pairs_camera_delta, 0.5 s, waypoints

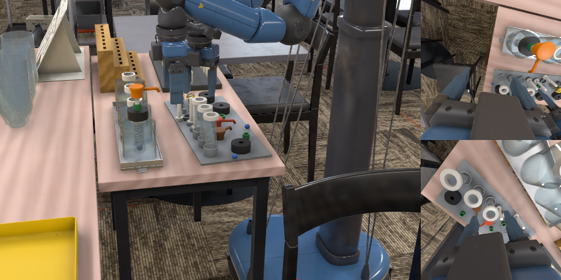R -29 -135 1560, -1 90 43, -95 -14 28, 58. L -86 -114 1348, -1 90 43, -20 -42 88, 94. Base. Camera 697, 1 -90 -43

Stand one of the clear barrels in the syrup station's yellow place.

R: position x=+0 y=+23 z=+10 rotation rx=+0.0 ry=+0.1 rz=+0.0 | L: position x=+0 y=+0 z=+0 | base forward=+0 left=+0 turn_left=+0.0
